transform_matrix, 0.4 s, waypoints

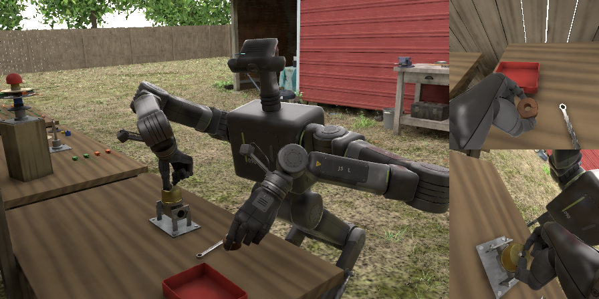R 439 -39 970, 0 0 -100, -89 -46 0, 7, tips 18 31 106, 18 63 108, 6 43 74, -10 40 66, -21 39 59. L 489 232 928, 16 -45 -88, -94 -34 0, 24, tips 15 -18 124, 15 -69 125, 7 -45 63, -10 -43 56, -22 -42 51. Base. Camera 1068 800 1378, -68 -68 -28, -70 71 -4
right matrix: 0.463 -0.886 0.003 0.439 -0.886 -0.463 -0.002 -0.039 0.003 -0.002 -1.000 0.970; gripper: 0.007; thumb: 0.018 0.031 0.106; index: 0.018 0.063 0.108; middle: 0.006 0.043 0.074; ring: -0.010 0.040 0.066; little: -0.021 0.039 0.059
left matrix: 0.302 -0.940 0.162 0.489 -0.827 -0.342 -0.446 0.232 0.474 0.000 -0.880 0.928; gripper: 0.024; thumb: 0.015 -0.018 0.124; index: 0.015 -0.069 0.125; middle: 0.007 -0.045 0.063; ring: -0.010 -0.043 0.056; little: -0.022 -0.042 0.051
base: 0.000 0.000 0.000

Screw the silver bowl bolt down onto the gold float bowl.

right matrix: 0.579 -0.816 -0.002 0.440 -0.816 -0.579 -0.001 -0.041 0.000 0.002 -1.000 0.970; gripper: 0.000; thumb: 0.018 0.035 0.106; index: 0.019 0.054 0.108; ring: -0.010 0.041 0.065
left matrix: 0.301 -0.940 0.164 0.490 -0.827 -0.342 -0.446 0.232 0.475 -0.001 -0.880 0.929; gripper: 0.008; thumb: 0.016 -0.030 0.122; index: 0.016 -0.057 0.122; middle: 0.007 -0.045 0.062
